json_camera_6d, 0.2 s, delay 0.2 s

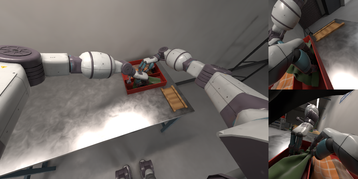R 74 -139 822, -43 83 36, -82 -19 -54, 0, tips 21 53 151, 33 68 154, 5 68 154. L 69 -33 803, 8 57 82, -96 28 -10, 17, tips 21 -32 153, 23 -84 155, 9 -55 93. Base. Head -14 54. Camera 673, 0 -58 -81
{"right": {"position": [0.074, -0.139, 0.822], "rotation": [0.379, 0.521, -0.764, -0.821, -0.191, -0.538], "gripper": 0.000, "thumb": [0.021, 0.053, 0.151], "index": [0.033, 0.068, 0.154], "middle": [0.005, 0.068, 0.154]}, "left": {"position": [0.069, -0.033, 0.803], "rotation": [0.283, 0.775, -0.564, -0.956, 0.276, -0.101], "gripper": 0.017, "thumb": [0.021, -0.032, 0.153], "index": [0.023, -0.084, 0.155], "middle": [0.009, -0.055, 0.093]}, "base": [0.000, 0.000, 0.000], "head": [-0.250, 0.951]}

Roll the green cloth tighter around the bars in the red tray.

{"right": {"position": [0.074, -0.139, 0.822], "rotation": [0.379, 0.522, -0.764, -0.821, -0.192, -0.538], "gripper": 0.000, "thumb": [0.025, 0.077, 0.140], "index": [0.029, 0.049, 0.145], "middle": [0.006, 0.059, 0.149]}, "left": {"position": [0.072, -0.031, 0.803], "rotation": [0.284, 0.772, -0.568, -0.957, 0.269, -0.112], "gripper": 0.000, "thumb": [0.023, -0.053, 0.148], "index": [0.026, -0.064, 0.150], "middle": [0.009, -0.054, 0.089]}, "base": [0.000, 0.000, 0.000], "head": [-0.248, 0.951]}
